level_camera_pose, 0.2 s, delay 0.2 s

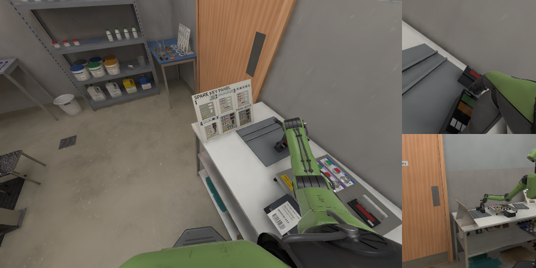R 499 628 472, 1 100 0, 91 0 42, 96, tips 15 -11 123, 24 104 125, 7 106 125, -10 40 66. Base. Camera 698, 0 76 65, 100 0 0
R625657368501600500591500542096t500500500i500500500m500500500r500500500 B500500500

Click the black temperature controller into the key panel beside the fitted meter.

R625658368500600500591500542078t500505501i499497500m500493500
